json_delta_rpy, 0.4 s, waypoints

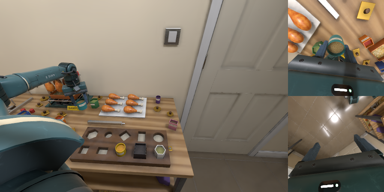R 330 -399 330, 0 0 -100, 0 100 0, 110. L 334 664 107, 0 0 -100, -87 50 0, 51. Base. Head 34 34. Camera 102 50 524, 68 46 -57, 56 -83 0

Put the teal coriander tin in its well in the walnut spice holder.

{"right": {"position": {"x": 0.1, "y": 0.1, "z": 0.2}}, "left": {"position": {"x": 34.1, "y": -158.5, "z": 14.9}, "rotation": {"roll": 0.1, "pitch": 0.4, "yaw": -9.7}, "grip": 0.37}}
